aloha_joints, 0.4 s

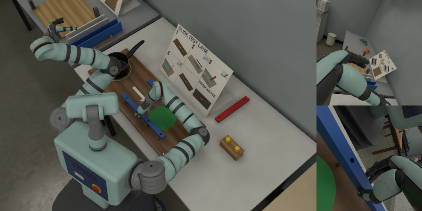R joints 80 27 -56 94 -102 99 58, 398 66 890, 10 32 -94, -96 28 0, 20, tips 13 24 104, 20 56 105, 6 56 105. L joints 124 11 43 124 39 164 128, 388 380 1353, 93 -17 -31, -16 -98 8, 81, tips 13 10 103, 18 -89 104, 3 -89 105. Torso joints 176. Base. Camera -210 -586 2259, 42 37 -83, 57 -82 -8
[2.160, 0.188, 0.747, 2.169, 0.688, 2.855, 2.238, 1.00, 0.013, 0.010, 0.103, 0.018, -0.089, 0.104, 0.003, -0.089, 0.105, 1.399, 0.479, -0.977, 1.645, -1.786, 1.735, 1.012, 0.25, 0.013, 0.024, 0.104, 0.020, 0.056, 0.105, 0.006, 0.056, 0.105, 0.176, 0.000, 0.000, 0.000]

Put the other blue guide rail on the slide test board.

[2.160, 0.187, 0.747, 2.169, 0.689, 2.855, 2.238, 1.00, 0.013, 0.010, 0.103, 0.018, -0.089, 0.104, 0.003, -0.089, 0.105, 1.374, 0.465, -0.975, 1.649, -1.807, 1.691, 1.057, 0.06, 0.014, 0.032, 0.102, 0.019, 0.053, 0.104, 0.005, 0.052, 0.104, 0.176, 0.000, 0.000, 0.000]
